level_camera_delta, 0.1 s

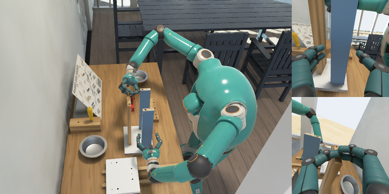R -59 901 986, -3 1 -100, -92 -39 3, 0, tips 0 -9 130, 12 3 128, -12 7 131. L 51 1092 849, -14 -3 99, 99 -3 14, 80, tips 0 49 145, 12 -48 147, -12 -47 146. Base. Camera 1283, 2 68 73, 100 -4 0

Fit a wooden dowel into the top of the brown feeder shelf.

R500503499500500500500t500499500i500500500m500499500 L500500500500500500501t500500500i500499500m500500500 B500500500
